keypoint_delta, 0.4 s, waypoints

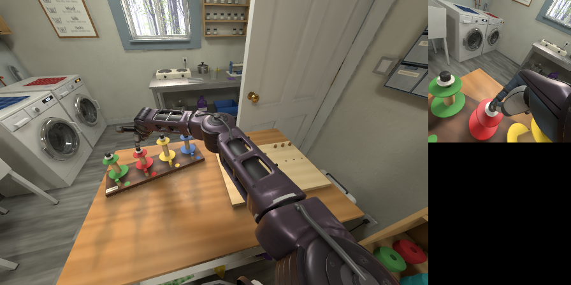R -334 402 470, -31 94 -15, -47 -1 88, 0, tips 12 32 105, 14 41 105, 5 37 57, -8 35 51, -18 33 47. Base. Head -32 39. Camera 549, 0 63 77, 100 0 0

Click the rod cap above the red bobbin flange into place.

R499498500506499492499500506t500489500i498516501m500500505r500499504l501500503 B500500500 E500500
